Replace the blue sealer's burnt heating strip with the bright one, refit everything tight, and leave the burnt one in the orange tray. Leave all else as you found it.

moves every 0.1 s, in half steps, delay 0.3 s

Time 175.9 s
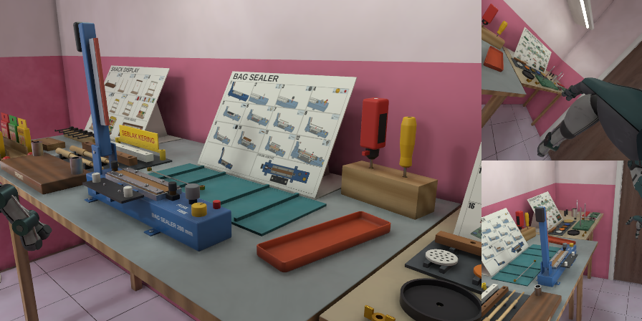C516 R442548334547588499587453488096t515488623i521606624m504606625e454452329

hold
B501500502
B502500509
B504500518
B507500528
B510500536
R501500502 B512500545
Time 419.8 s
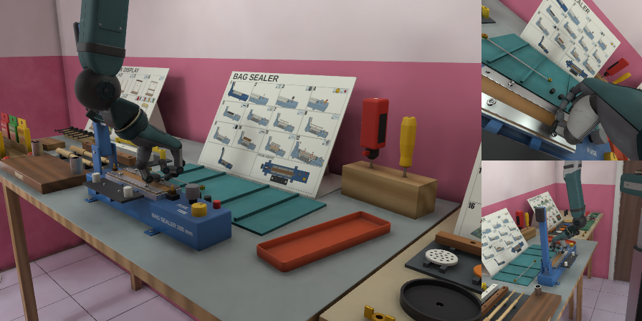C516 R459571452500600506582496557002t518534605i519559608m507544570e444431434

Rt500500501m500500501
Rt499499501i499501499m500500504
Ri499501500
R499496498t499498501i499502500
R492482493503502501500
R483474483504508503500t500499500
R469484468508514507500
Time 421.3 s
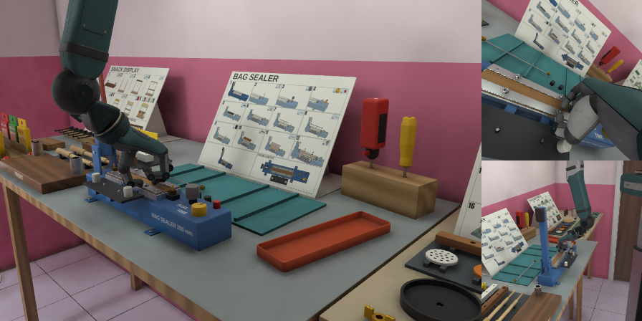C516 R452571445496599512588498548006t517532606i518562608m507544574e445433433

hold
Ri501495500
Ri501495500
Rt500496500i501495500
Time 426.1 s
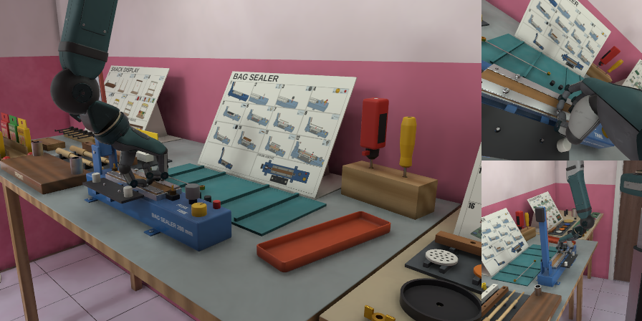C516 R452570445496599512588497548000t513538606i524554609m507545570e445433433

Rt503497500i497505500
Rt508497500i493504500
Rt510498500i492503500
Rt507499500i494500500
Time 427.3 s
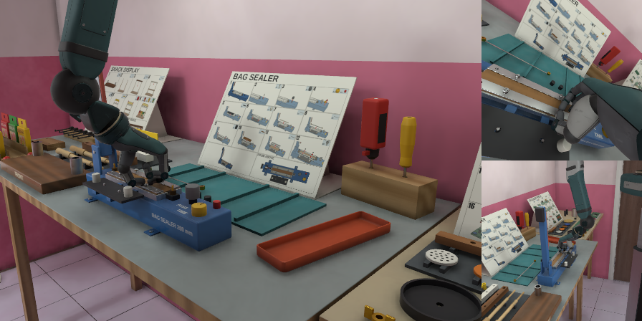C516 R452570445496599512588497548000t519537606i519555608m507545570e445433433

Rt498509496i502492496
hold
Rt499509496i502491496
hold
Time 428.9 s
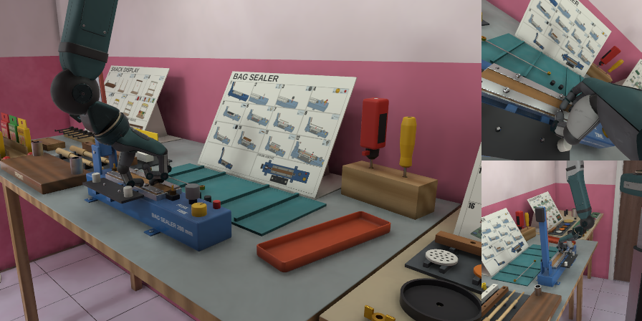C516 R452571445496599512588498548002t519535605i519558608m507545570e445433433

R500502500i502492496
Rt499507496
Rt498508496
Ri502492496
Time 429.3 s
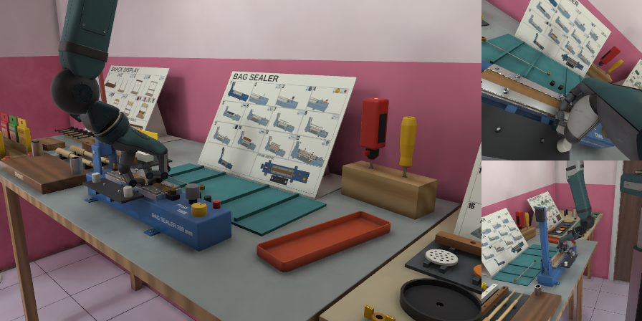C516 R452570445496599512588498548000t518537606i519555608m507545570e445433433

Rt498509496
Ri501491496
hold
Rt497501500i501498500
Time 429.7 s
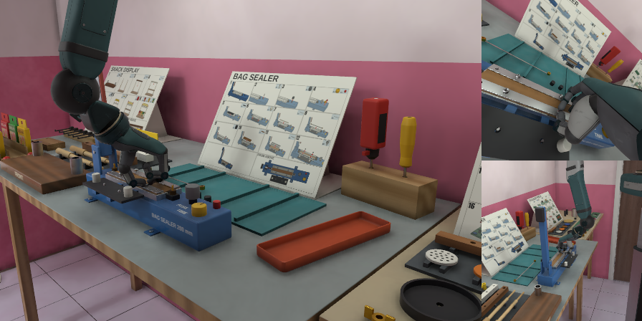C516 R452570445496599512588498548000t515537606i522555609m507545570e445433433

Rt496499499i503501499
Rt495498499i503503499
Rt499497500i501504500
Rt504497500i496505500
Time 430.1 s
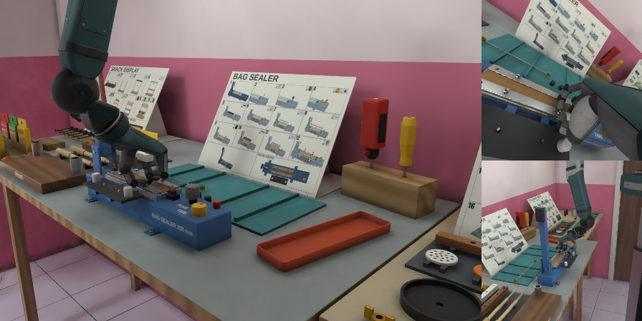C516 R452570445496599512588498548000t512538606i525553609m507545570e445433433

Rt509497500i492504500
Rt509498500i492503500
Rt506500500i495499500
Rt503504499i499494499
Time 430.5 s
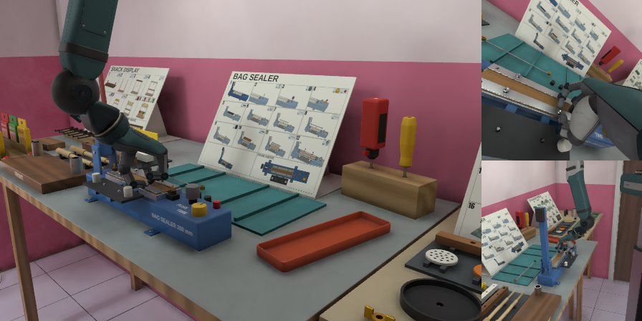C516 R452571445496599512588498548001t512535606i524558608m507545570e445433433

Rt501508498i501490498
Rt499508497i502490497
hold
Rt498507497
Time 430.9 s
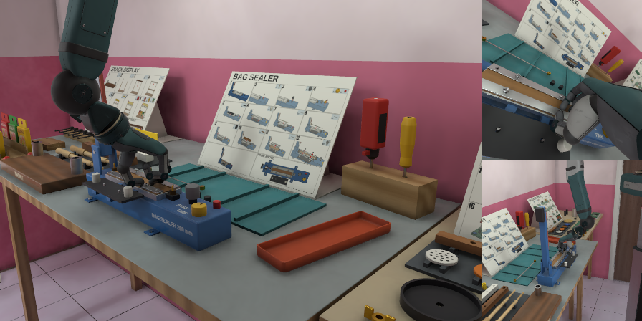C516 R452571445496599512588498548000t519536605i519556608m507545570e445433433

Rt498508497
Rt498508496
Rt498508496i502492496
Rt498509496
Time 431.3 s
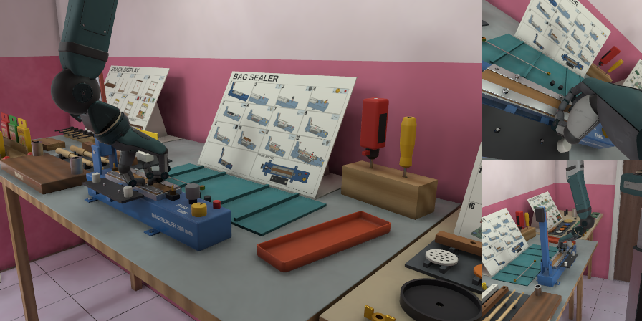C516 R452570445496599512588497548000t518536606i519555608m507545570e445433433

hold
Ri499492496
Rt497502500i501498500
Rt496500499i503500499
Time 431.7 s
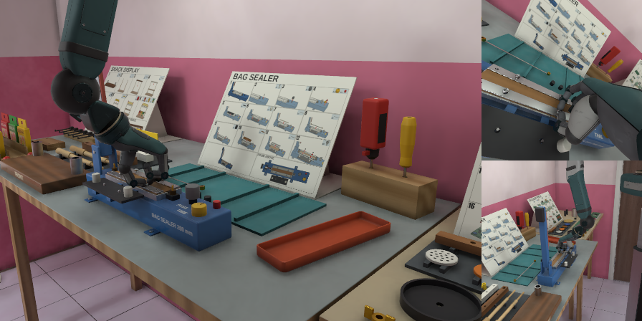C516 R452570445496599512588498548000t514537606i523554609m507545570e445433433

Rt495498499i504502499
Rt498498499
Rt502497500i498504500
Rt507497500i493504500
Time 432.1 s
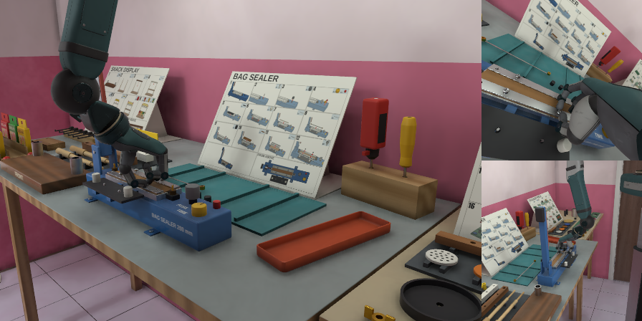C516 R452571445496599512588498548000t510538605i526554608m507545570e445433433

Rt509497500i491504500
Rt508499500i494501500
Rt504502499i498496499
Rt501507498i500492498
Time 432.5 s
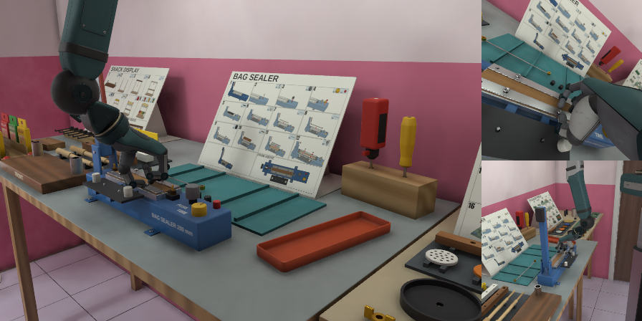C516 R452571445496599512588498548002t514535605i523558608m507545570e445433433

Rt500509497i501490497
Rt498507499
Rt498507498i501492497
hold
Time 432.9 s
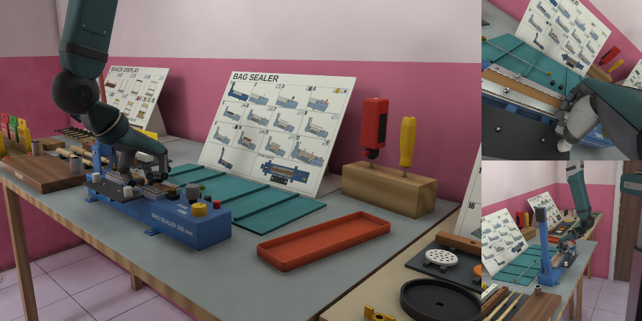C516 R452571445496599512588498548000t519536605i519556607m507545570e445433433

Rt499508496i502492496
Rt498508496
Rt498509496i503492496
Rt498509496
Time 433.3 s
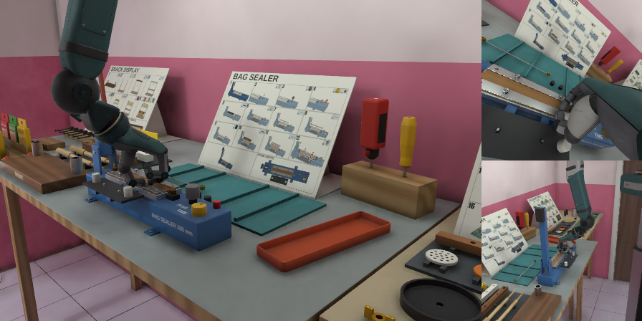C516 R452570445496599512588497548000t518537606i519555608m507545570e445433433

hold
Rt500509496i499491496
Rt497501500i502499500
Rt495499500i503502500
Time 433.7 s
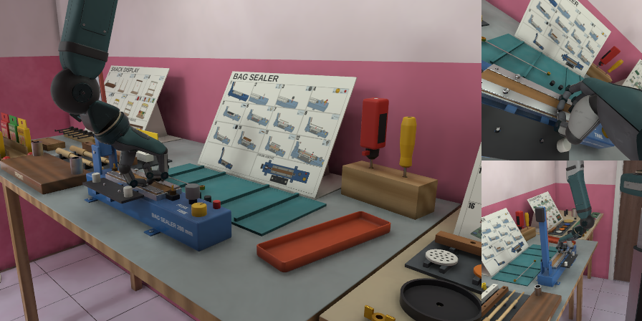C516 R452570445496599512588498548000t514537606i523554608m507545570e445433433

Rt496498500
Rt500497500i500505500
Rt505497500i495504500
Rt509497500i492504500
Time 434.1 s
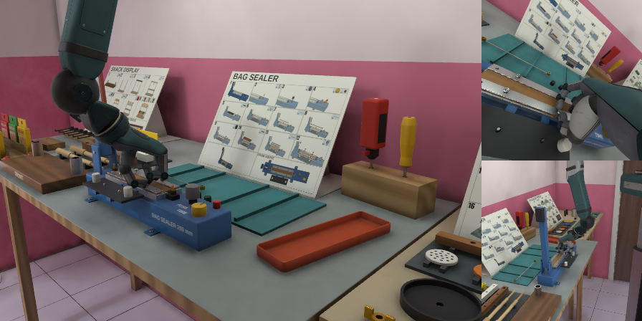C516 R452571445496599512588498548000t510537606i527555608m507545570e445433433

Rt509498500i493502500
Rt505501499i496498499
Rt502505498i499493498
Rt500509497i501490497
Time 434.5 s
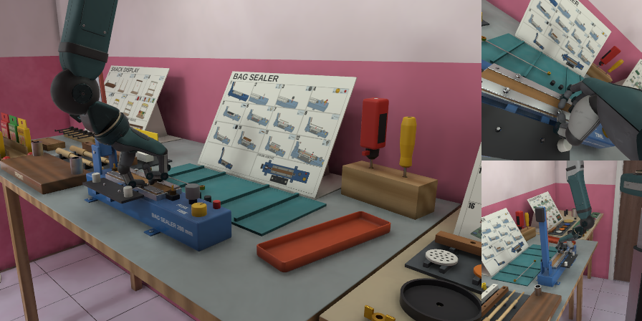C516 R452571445496599512588498548003t516534606i521559608m507545570e445433433

Rt499508497i502491497
hold
Rt498507497
hold
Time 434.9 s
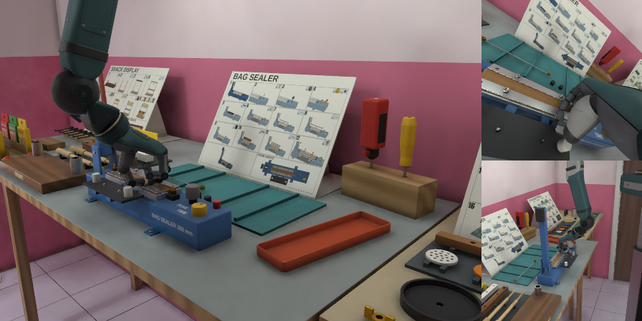C516 R452571445496599512588498548000t519536605i519555608m507545570e445433433

Rt498508496i501492496
hold
Rt498509496
Ri500491496
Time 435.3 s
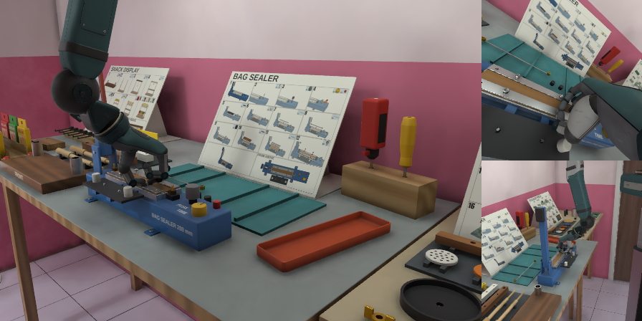C516 R452570445496599512588498548000t517537606i521555608m507545570e445433433

hold
Rt497502500i502498500
Rt495499500i502501500
Rt495498500i503503500
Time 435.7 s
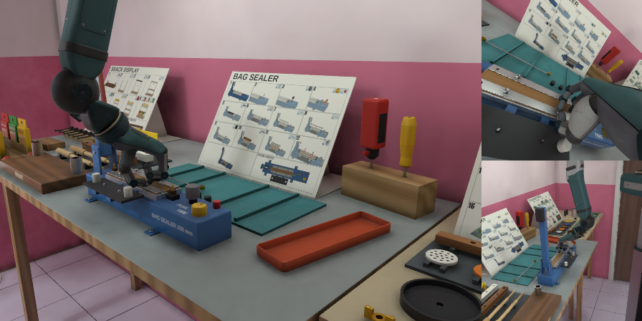C516 R452570445496599512588497548000t514537606i524554608m507545570e445433433

Rt498498500i501504500
Rt503497500i497505500
Rt508497500i493504500
Rt510497500i492503500
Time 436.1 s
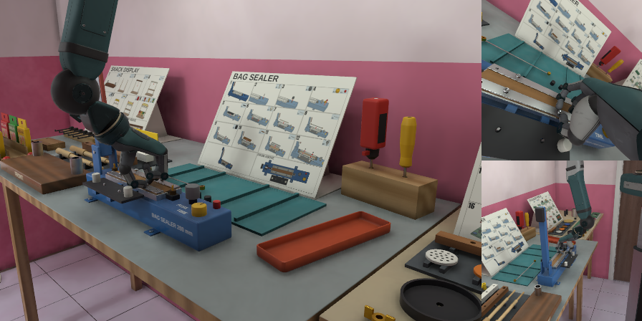C516 R452571445496599512588498548000t509537606i527555608m507545570e445433433

Rt508500499i495500499
Rt503503499i498495499
Rt501508498i501491498
Rt500509497i501490497
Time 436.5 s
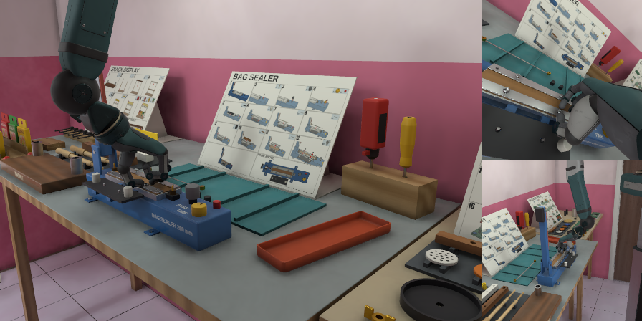C516 R452571445496599512588498548003t518534606i520559608m507545570e445433433

Rt498507498
Rt498507497
Ri502492496
Rt498508496
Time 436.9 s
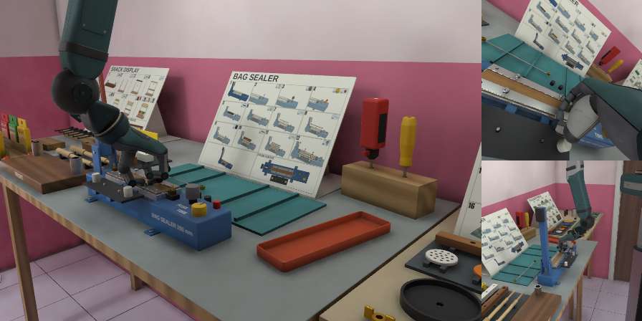C516 R452570445496599512588498548000t519536606i519555608m507545570e445433433

hold
Rt498509496i502492496
Ri502491496
Rt499509496
